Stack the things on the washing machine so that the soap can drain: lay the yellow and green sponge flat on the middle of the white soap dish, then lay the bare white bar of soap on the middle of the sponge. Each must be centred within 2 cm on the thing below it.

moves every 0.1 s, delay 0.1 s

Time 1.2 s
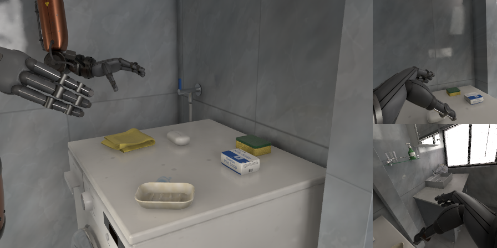C516 R466523362566550555563502423081t513490603i518589604m503590605r489590602e404428348 L464540493571552452430544443081t513510603i518411604m503411605r489410602e401455506

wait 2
Li501500500r500509501
Lm501500500r500536496
Li502500500m502500500r502554473
Lr502544457
Lr502521462
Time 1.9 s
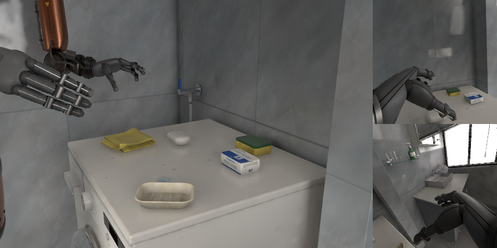C516 R466523362566550555563502423081t513490603i518589604m503590605r489590602e404428348 L464540493571552452430544443081t513510603i519411604m504411605r489446597e401455506

hold
hold
Lr500499496
R500502500 L500502500
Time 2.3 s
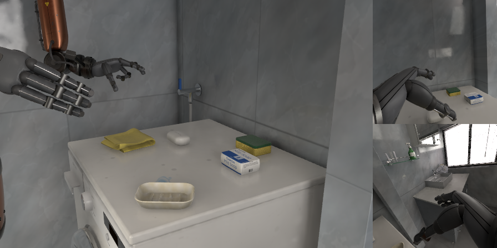C516 R466523362566550555563502423081t513490603i518589604m503590605r489590602e404428348 L464540493571552452430544443081t513511603i520411604m505411605r491467559e401455506

R500508500e500508500 L500508500r500499497e500508500
R500516500e499516500 L500516500e500516499
R500523500e501522500 L500522500e500522500
R500526500e505526501 L500526500e501526502
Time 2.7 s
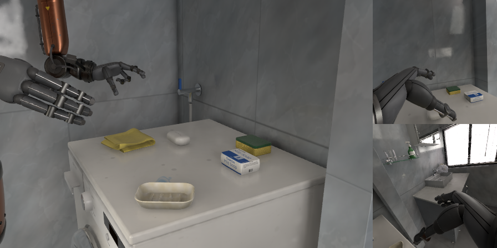C516 R466528362566550555563502423081t513490603i518589604m503590605r489590602e404434348 L464545493571552452430543443081t513511603i520411604m505411605r491466555e401462507

R500524500e503524500 L500524500e500524502
R499522500e501522500 L500522500e500522500
R499520499e499520500 L499520500e500520500
R499521499e500521500 L499521500e500521500
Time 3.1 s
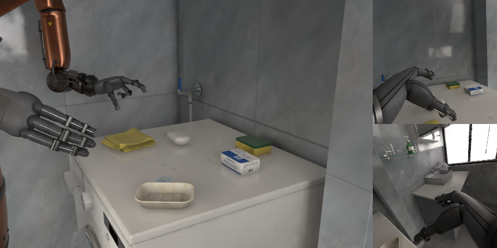C516 R466537363566550555563502423081t513490603i518589604m503590605r489590602e405442349 L464554493571552452430544443081t513511603i520411604m505411605r491466555e401469507

R500520500e499520500 L500520500e500520500
R500518500e498519499 L500518500e500518499
R500513500e493515499 L500513500e499513497
Re494508499
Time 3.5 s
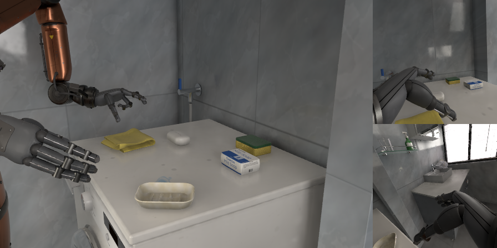C516 R466546362566550555563502423081t513490603i518589604m503590605r489590602e405451349 L464563493571552452430544443081t513511603i520411604m505411605r491466555e401478507

hold
hold
hold
L500501500
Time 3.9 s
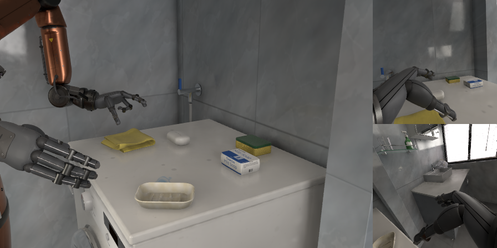C516 R466547362566550555563502423081t513490603i518589604m503590605r489590602e403453348 L464564493571552452430544443081t513511603i520411604m505411605r491466555e401480506

R500500499 L501501500i500502501
R501500495500501500500 L509501500498500502500t500495501i500504501m500503500
R502500489500503500500 L520501500495500505500t500498501i500501501m500502500
R504500481500505500500 L534501500492500508500t500495501i500502500m500504500
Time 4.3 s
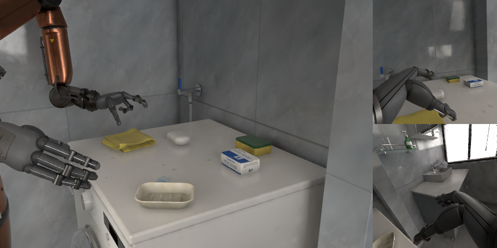C516 R466547362566550555563502422081t513490603i518589604m503590605r489590602e404453348 L465565493570552452430542443081t513510604i520413605m505411605r491466555e402480506

R504500475500507500500 L546502500489501511500t500501500i500499500m500499500
R503500471500507500500 L552503500488501512500m500499500
R502500470500508500500 L553503501488501513500
R501500470500508500500 L555502501489502515500e519505492
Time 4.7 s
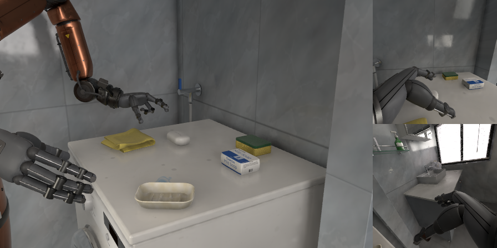C516 R468547350572550548555502416081t513490603i518589604m503590605r489590602e403453343 L486566493560554441423519439081t513508604i520414605m505412605r491466555e412478501

R500500470500508500500 L555502500492504515500e520509493
R498500470500508500500 L554503500499505515500e524511491
R497500472500507500500 L554502500506505514500
R497500477500506500500 L555501499512504511500
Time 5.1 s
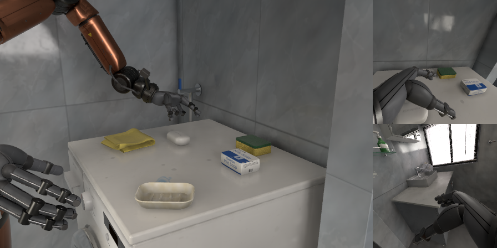C516 R468547337577550539544502410081t513490603i518589604m503590605r489590602e402453338 L509567493543561434418497444081t513508604i520413605m505412605r491466555e422483497

R497500484500504500500 L554501499515503508500
R498500492 L554502499517502506500
R499500497500501500500 L553504498518501504500
L552507496518501503500
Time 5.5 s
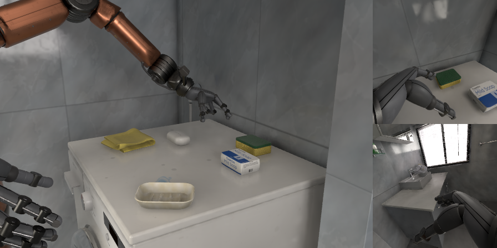C516 R467548331579550535540502408081t513490603i518589604m503590605r489590602e401453337 L532569493532579448415499447081t513508604i520413605m505412605r491466555e439490483

L549509495518501502500
L538511493515500501500
L524513492510500501500
L511509496505500501500
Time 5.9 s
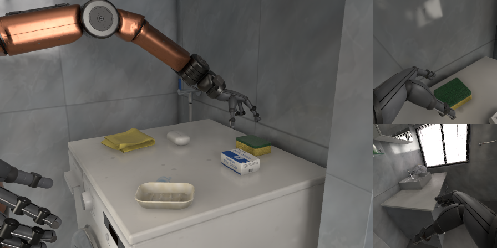C516 R467548330579550535539502408081t513490603i518589604m503590605r489590602e401453337 L551574491529590467415509449081t513508604i520413605m505412605r491466555e452503468

L503504499502500500500
hold
hold
hold
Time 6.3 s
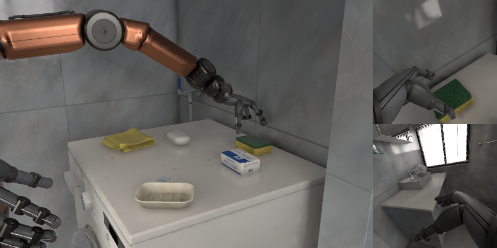C516 R467548331579550535539502408081t513490603i518589604m503590605r489590602e401453337 L552576490529591470415510449081t513508604i520413605m505412605r491466555e453505467

hold
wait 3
L499506500
L500513499
L502519497
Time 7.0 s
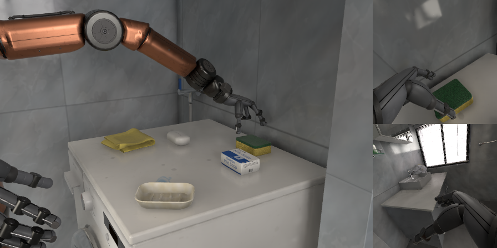C516 R467548330579550535540502408081t513490603i518589604m503590605r489590602e401453337 L552577491529591470415510449081t513508604i520413605m505412605r491466555e453506467

L504520495
L504518495
L503513496
L502507497
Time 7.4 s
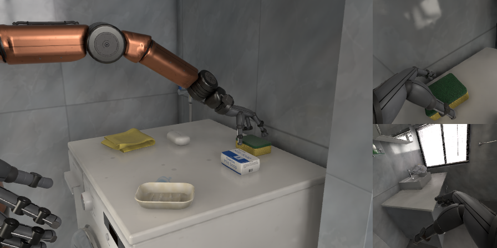C516 R467548331579550535540502408081t513490603i518589604m503590605r489590602e401453337 L554585489529591470415510449081t513508604i520413605m505412605r491466555e454514466

hold
hold
hold
hold
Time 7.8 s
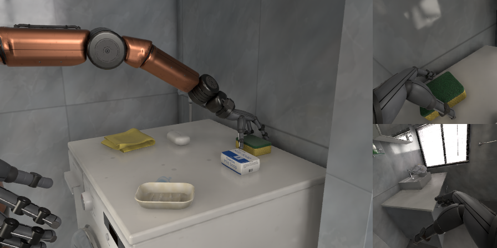C516 R467548331579550535540502408081t513490603i518589604m503590605r489590602e401453337 L554587488529591470415510449081t513508604i520413605m505412605r491466555e454516466

Lt500493501i500505500m500506500
Lt500487501i500511500m500512500
Li500510500m500512500
Lt500497500i500506499m500505500
Lt500498499i500501499m500503500
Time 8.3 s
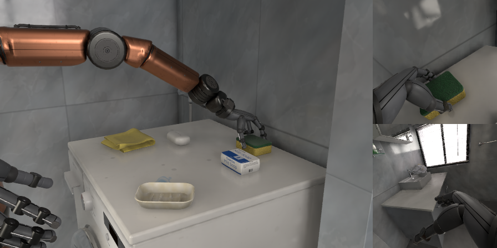C516 R467548331579550535540502408081t513490603i518589604m503590605r489590602e401453337 L554587488529591470415510449061t513498605i520424606m505423605r491466555e454516466

Lt500500499i500498500m500501500
L500498500t500499500i500498500
L500489501t500498500i500501500m500502500r500500499
L499478500500499501500i500502500
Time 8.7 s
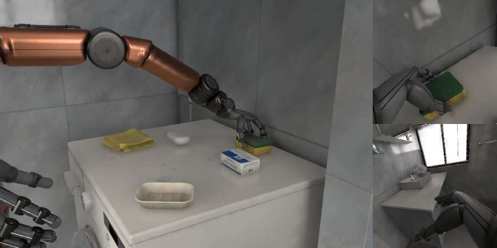C516 R467548331579550535540502408081t513490603i518589604m503590605r489590602e401453337 L554585488529591470415510449062t513498604i520423606m505424605r491466555e454515466

L495467495500494500500
L489462488500490500500m500502500
L479471476500487500500
L471485466500486500500
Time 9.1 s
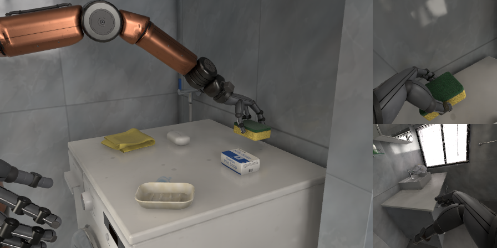C516 R467548331579550535540502408081t513490603i518589604m503590605r489590602e401453337 L551573485532591473420510440061t513498604i520424606m505425605r491466554e453500463

L466496460500486501500
L465499458500486501500e488469493
L465500457500486500500
L465501457500486500500
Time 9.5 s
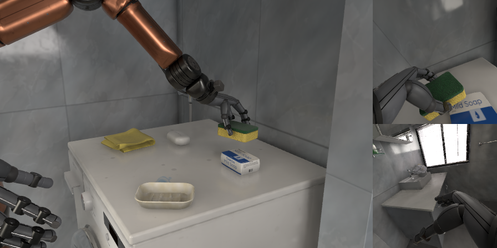C516 R467548331579550535540502408081t513490603i518589604m503590605r489590602e401453337 L538570467537591480435510425061t513498604i520424606m505425605r491466554e447481460

L466501458500485501500
L466501458500485501500
L466500458501485500500
L467500458501486500500
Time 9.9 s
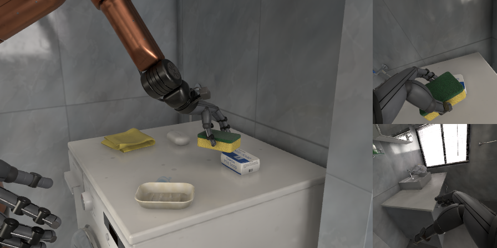C516 R467548330579550535540502408081t513490603i518589604m503590605r489590602e401453337 L523570449540591488453510412061t513498604i520424606m505425605r491466554e445473450

L467500458500486500500
L467500459500486500500
L467501458500486500500
L468502458500486501500
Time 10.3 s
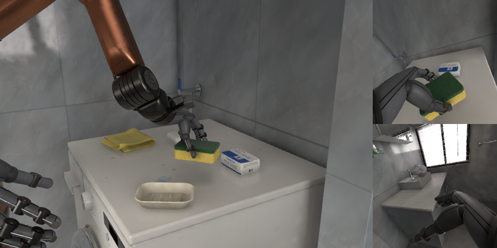C516 R467548331579550535540502408081t513490603i518589604m503590605r489590602e401453337 L507570429542591499475510404061t513498604i520424606m505425605r491466554e445471435

L469507460500486501500
L471512463500487500500
L478514471500489500500
L486511481500493500500
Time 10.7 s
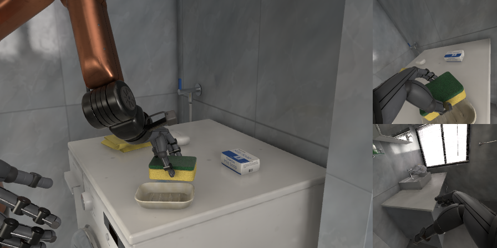C516 R467548330579550535540502408081t513490603i518589604m503590605r489590602e401453337 L496574414541591506492510401061t513498604i520424606m505425605r491466554e446475425

L492507491
L497502498500499500500
L500500500
hold
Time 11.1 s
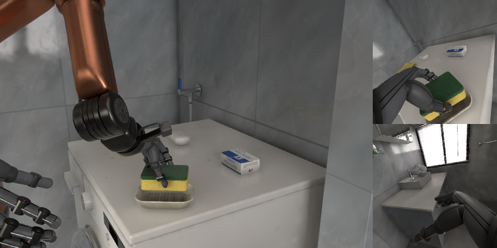C516 R467548331579550535540502408081t513490603i518589604m503590605r489590602e401453337 L493576411541591508497510401061t513498604i520424606m505425605r491466554e447478420

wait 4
L500499500
hold
hold
hold
L499508502
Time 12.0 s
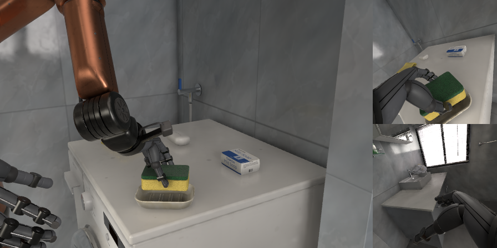C516 R467548331579550535540502408081t513490603i518589604m503590605r489590602e401453337 L493576411541591508496510401061t513498604i520424606m505425605r491466554e447478420

L498516503
L498518503
L499515502
L499509501
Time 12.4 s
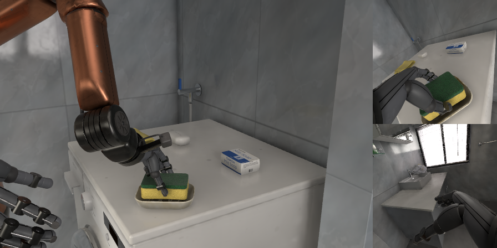C516 R467548331579550535540502408081t513490603i518589604m503590605r489590602e401453337 L493583412540591508496510401061t513498604i520424606m505425605r491466554e449481419

hold
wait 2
Lt500499501i500499500m500501500
Lt500503501i500496500m500496500
Lt500508500i500492500m500491500r500500501
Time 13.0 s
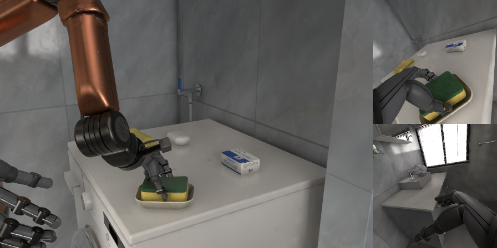C516 R467548331579550535540502408081t513490603i518589604m503590605r489590602e401453337 L493584412541591508496510401062t513498605i520423606m505425605r491466554e449483418

Lt500508500i500492500m500490500
Lt500508499
Lt500506499
L500495499500501500500t500505499
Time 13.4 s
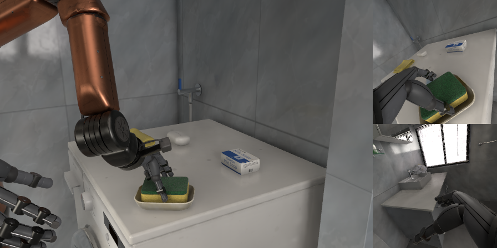C516 R467548331579550535540502408081t513490603i518589604m503590605r489590602e401453337 L493584412541591508497510401078t513505605i520414605m505415605r491466555e449483418

L500485499
L500476507501503502500t500501500
L501470519503507506500t500499501
L503476533505511509500t500498501
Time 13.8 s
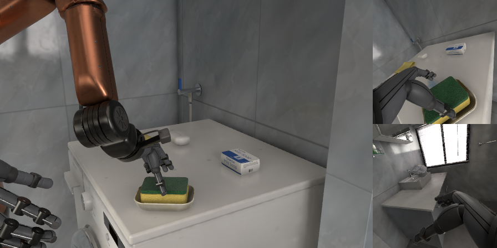C516 R467548330579550535540502408081t513490603i518589604m503590605r489590602e401453337 L493578413540592507494511401081t513509604i520415606m505414605r491466555e447478421

L504488545506514511500
L505496553506515512500
L505499556506514511500
L504499554506514511500e495492534
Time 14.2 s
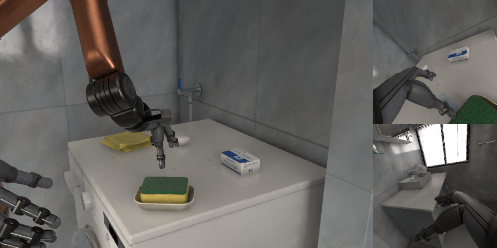C516 R467548330579550535540502408081t513490603i518589604m503590605r489590602e401453337 L494572431527596508473516405081t513508604i520415606m505414605r491466555e444470434

L504499553506514511500e494493533
L505499555506515511500e492494530
L504500554506515511500e492496527
R500499500 L504499553506514511500
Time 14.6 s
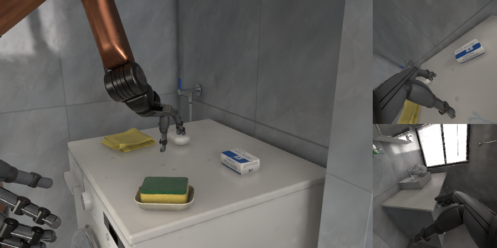C516 R467548331579550535540502408081t513490603i518589604m503590605r489590602e401453337 L496572455513598513450518415080t513507604i520415606m505414605r491466555e441466448

L504499553506514511500
L505500554507514511500
L505501554506514511500
L504504552506514511500
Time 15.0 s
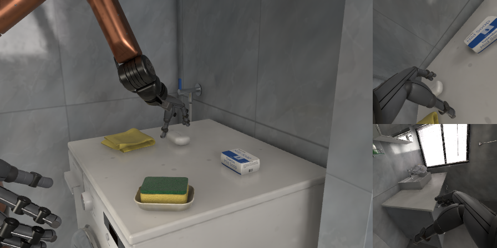C516 R467548331579550535540502408081t513490603i518589604m503590605r489590602e401453337 L497572478500598521430515430080t513507604i520415606m505414605r491466555e438466458

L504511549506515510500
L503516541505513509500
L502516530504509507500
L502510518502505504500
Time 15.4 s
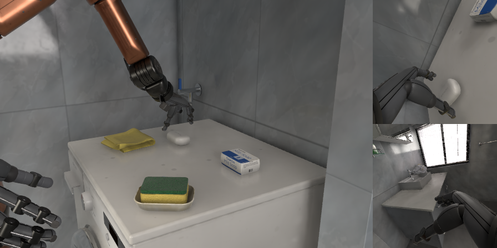C516 R467547331579550535540502408081t513490603i518589604m503590605r489590602e401453337 L498577499490595530416508447080t513507604i520415606m505414605r491466555e439470465

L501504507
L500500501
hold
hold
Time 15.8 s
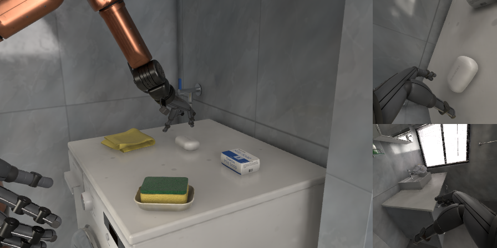C516 R467547331579550535540502408081t513490603i518589604m503590605r489590602e401453337 L499579504488594532413505451080t513507604i520415606m505414605r491466555e440473466

L505500493
L511500484
L517500475500501500500
L520499470e508505486
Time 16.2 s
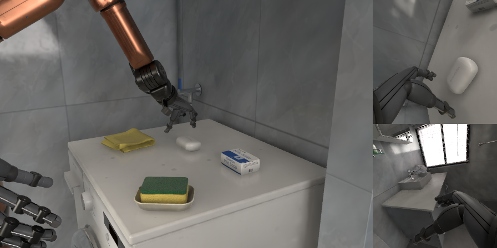C516 R467547331579550535540502408081t513490603i518589604m503590605r489590602e401453337 L501580501488594532413506451080t513507604i520415606m505414605r491466555e442474464

L518499473500501500500
L513500481
L507500489
hold
